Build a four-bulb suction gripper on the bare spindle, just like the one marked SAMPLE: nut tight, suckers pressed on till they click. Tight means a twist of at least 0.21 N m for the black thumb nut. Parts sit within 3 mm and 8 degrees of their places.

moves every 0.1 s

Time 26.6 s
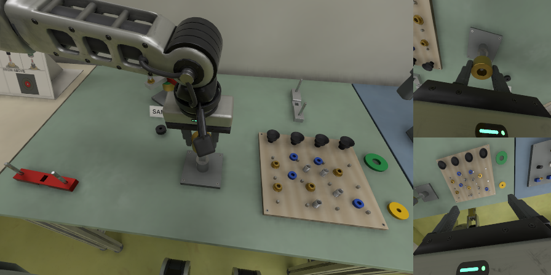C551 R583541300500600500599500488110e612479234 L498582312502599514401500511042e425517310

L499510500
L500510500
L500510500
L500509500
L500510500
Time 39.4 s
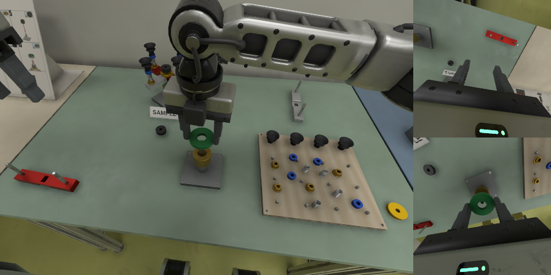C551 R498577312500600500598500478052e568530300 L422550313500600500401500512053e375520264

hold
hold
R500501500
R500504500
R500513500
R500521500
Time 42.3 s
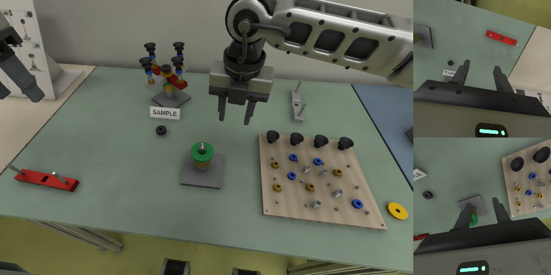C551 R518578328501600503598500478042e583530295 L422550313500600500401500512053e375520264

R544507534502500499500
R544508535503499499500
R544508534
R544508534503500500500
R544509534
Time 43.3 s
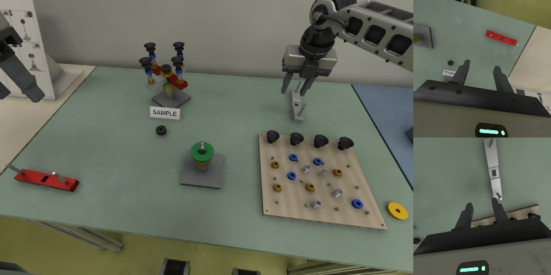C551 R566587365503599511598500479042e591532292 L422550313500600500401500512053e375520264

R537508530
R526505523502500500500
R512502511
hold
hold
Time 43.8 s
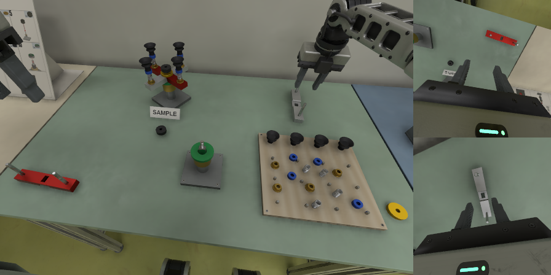C551 R578590374502599513598500479042e584532295 L422550313500600500401500512053e375520264

hold
hold
R500512500
R501525500
R500532500
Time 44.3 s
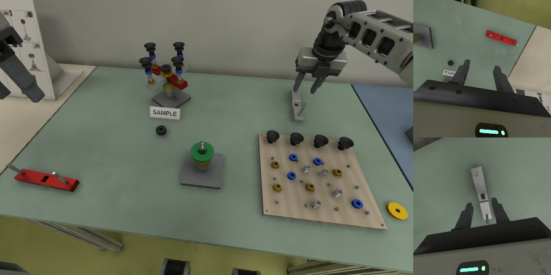C551 R578595374503599513598500479042e583535295 L422550313500600500401500512053e375520264

R500532500
R500530500
R500527500
R500517500
R500508500
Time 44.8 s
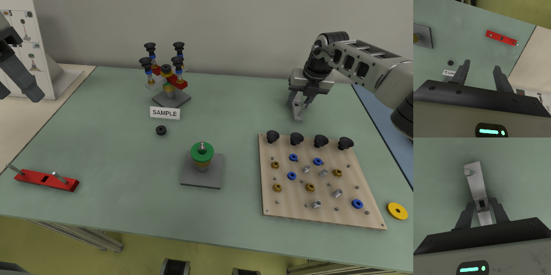C551 R578609374503599513598500479042e579542295 L422550313500600500401500512053e375520264

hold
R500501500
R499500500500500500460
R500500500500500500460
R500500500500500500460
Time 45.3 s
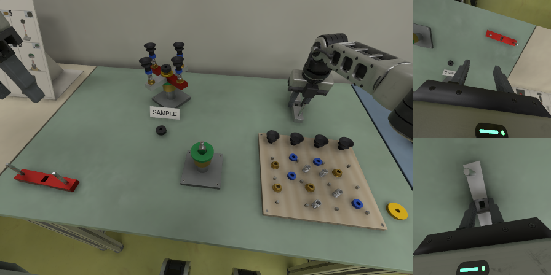C551 R577610374503599514598500479029e578542295 L422550313500600500401500512053e375520264

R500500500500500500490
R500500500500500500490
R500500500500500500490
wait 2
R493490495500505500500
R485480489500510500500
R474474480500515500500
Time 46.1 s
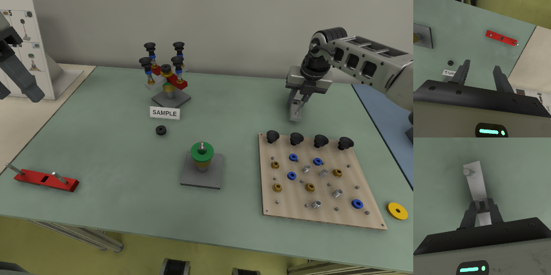C551 R574606372504599513596500472028e584540294 L422550313500600500401500512053e375520264

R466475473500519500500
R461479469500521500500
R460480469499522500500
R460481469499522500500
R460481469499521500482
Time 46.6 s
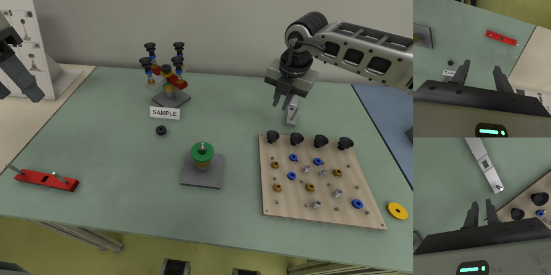C551 R553593355510599511577500436018e591535291 L422550313500600500401500512053e375520264

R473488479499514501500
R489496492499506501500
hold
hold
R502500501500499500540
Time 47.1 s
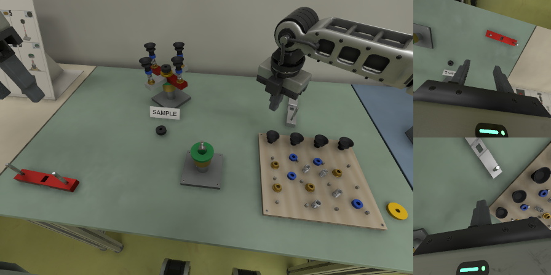C551 R548591351510599510571500429003e590534292 L422550313500600500401500512053e375520264

R514498510500493500540
R527497520500486500524
R538495528500480500500
R543495531500477500500
R541497530500478500500
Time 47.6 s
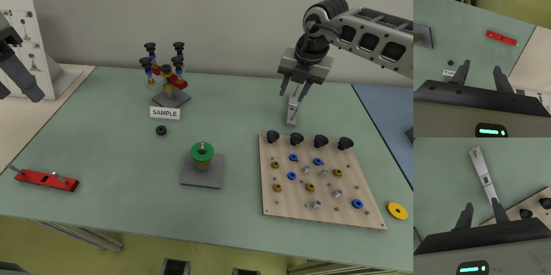C551 R565589363506599512589500454042e592533291 L422550313500600500401500512053e375520264

R534501525501481500500
R520502514501489500500
R507501505
hold
hold
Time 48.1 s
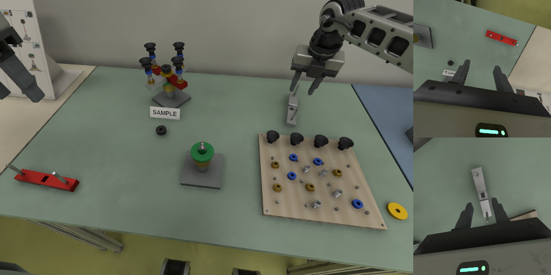C551 R572590368504599513594500467042e590533292 L422550313500600500401500512053e375520264

R500512501500499499500
R500525501
R500533500
R500532500
R500530500
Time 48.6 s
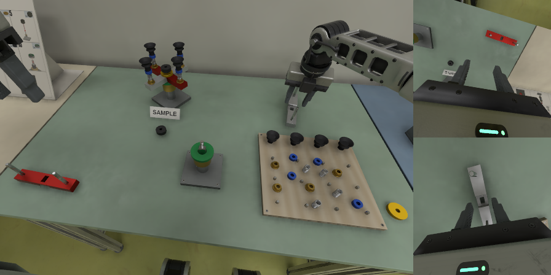C551 R572603369505599513595500467042e588538292 L422550313500600500401500512053e375520264

R499527500
R500518500
R500508500
hold
hold
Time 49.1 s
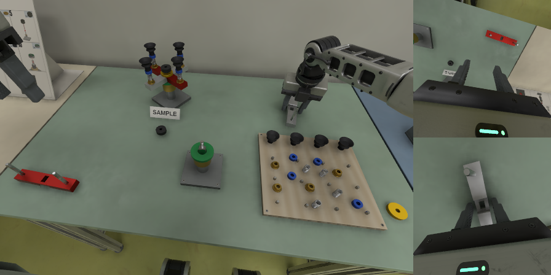C551 R572610369505599513595500467042e586542292 L422550313500600500401500512053e375520264

R500500500500500500460
R500500500500500500460
R500500500500500500473
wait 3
R494486496500504500500
R487473490500510500500
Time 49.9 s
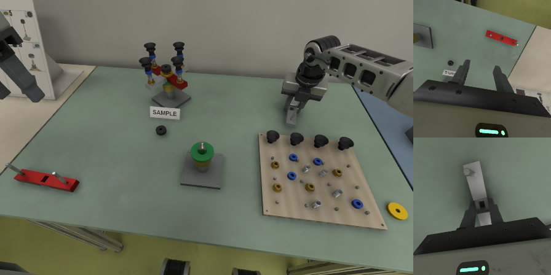C551 R571608368505599513594499465028e587541292 L422550313500600500401500512053e375520264

R476466482500516500500
R466469474500520500500
R460472470500522500500
R459475468500522501500
R458477468500522501500
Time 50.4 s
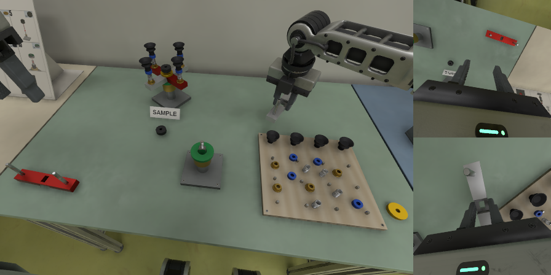C551 R556594356509599511579500438028e592534291 L422550313500600500401500512053e375520264

R457479467499522500500
R456480467499522500500
R456481467500522500500
R456482466500522500500
R455483466500523500500
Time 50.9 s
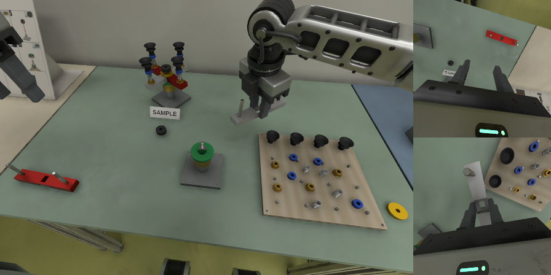C551 R531582337513599507544500410028e584531295 L422550313500600500401500512053e375520264

R455484466500523501500e475487510
R455485466500522501500e472478509 Le500500500
R455486466500522500500e470477508
R455489466499522500500e467486507
R459495469499521500500
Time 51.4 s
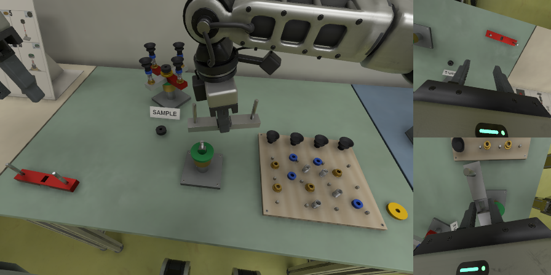C551 R509575321514599502509501400028e569523299 L422550313500600500401500512053e375520264

R466501473500518500500
R479504484500510500500
R493505494
R500504500500501501500
hold
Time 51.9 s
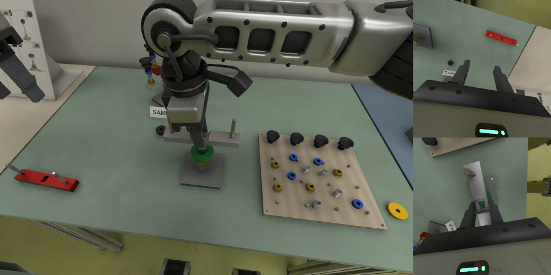C551 R498577312514599498488500401028e561524300 L422550313500600500401500512053e375520264

hold
hold
R500500501
R499502501499500500500
R499505500
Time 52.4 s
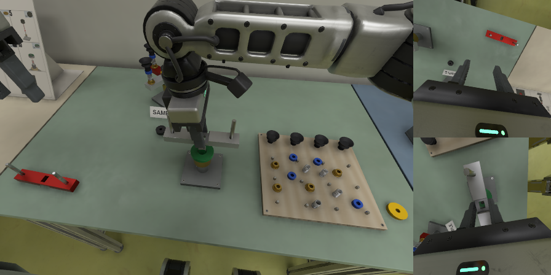C551 R497578312514599497488499401028e561525300 L422550313500600500401500512053e375520264

R500508500
R500512500
R500514500
R500513500
R500510500
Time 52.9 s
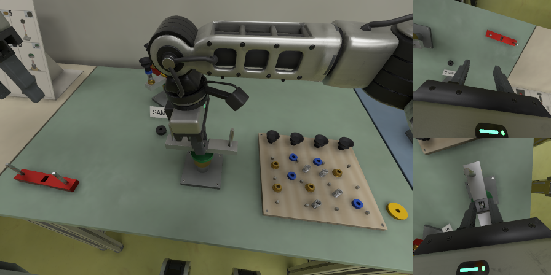C551 R497584312514599497488499401028e561528300 L422550313500600500401500512053e375520264

R500508500
R500508500
R500507500
R500505500
hold
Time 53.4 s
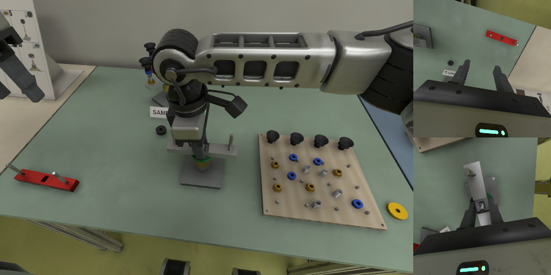C551 R498588312514599498488499401028e561530300 L422550313500600500401500512053e375520264

hold
R500501500500500500515
R500501500500500500509
hold
hold
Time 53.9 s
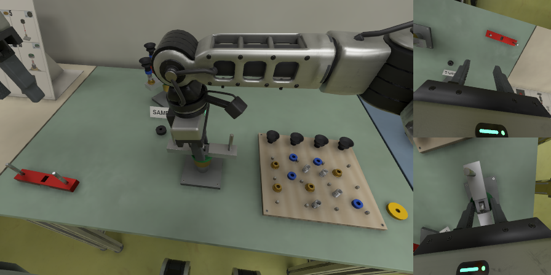C551 R498588312514599498488499401037e561530300 L422550313500600500401500512053e375520264

R500491500 L499505499500495500489
R500476500 L496515497500485500500
R501462499 L493525495500475500500
R505454499e505465498 L491531493500468500500
R517457497e516466496 L491535492500464500500
